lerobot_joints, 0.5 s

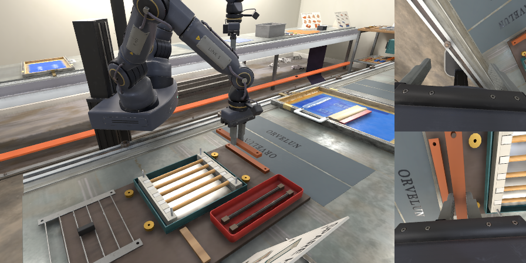R joints 26 37 14 99 -39 47 62, 467 -327 110, 0 1 -100, -76 -65 -1, 21. L joints -33 27 -6 88 -16 75 34, 442 57 330, 0 0 -100, 0 -100 0, 110. Torso joints 590. Base. Camera 440 -1064 544, -13 87 -48, 99 13 -3
{"right_j1.pos": 26.3, "right_j2.pos": 36.5, "right_j3.pos": 14.5, "right_j4.pos": 98.7, "right_j5.pos": -39.1, "right_j6.pos": 47.1, "right_j7.pos": 61.8, "right_grip.pos": 19, "left_j1.pos": -33.4, "left_j2.pos": 27.0, "left_j3.pos": -5.6, "left_j4.pos": 87.9, "left_j5.pos": -15.6, "left_j6.pos": 75.4, "left_j7.pos": 33.6, "left_grip.pos": 100, "t1.pos": 590.2, "forward.pos": 0.0, "left.pos": 0.0, "turn_left.pos": 0.0}

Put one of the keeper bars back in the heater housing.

{"right_j1.pos": 36.9, "right_j2.pos": 28.9, "right_j3.pos": 13.8, "right_j4.pos": 106.3, "right_j5.pos": -37.3, "right_j6.pos": 42.7, "right_j7.pos": 51.2, "right_grip.pos": 0, "left_j1.pos": -33.5, "left_j2.pos": 27.0, "left_j3.pos": -5.6, "left_j4.pos": 88.0, "left_j5.pos": -15.6, "left_j6.pos": 75.4, "left_j7.pos": 33.6, "left_grip.pos": 100, "t1.pos": 590.2, "forward.pos": 0.0, "left.pos": 0.0, "turn_left.pos": 0.0}
